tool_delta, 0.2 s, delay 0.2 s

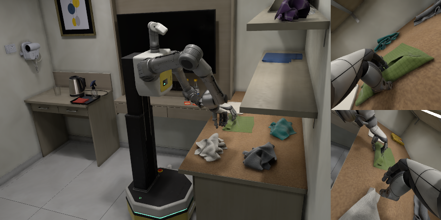R 288 783 1688, 0 100 0, 74 0 68, 25, tips 15 30 134, 25 71 136, 7 71 135, -11 71 131. L 404 861 1937, 24 97 -10, -89 26 36, 37, tips 14 -24 134, 25 -77 136, 6 -77 136, -12 -76 132. Base. Camera 887, -2 36 93, 100 7 0

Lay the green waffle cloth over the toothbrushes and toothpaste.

R500500500500500500501t500500500i500500500m500499500r500499500 L500498502497499500484t500493499i499508499m500504499r500508500
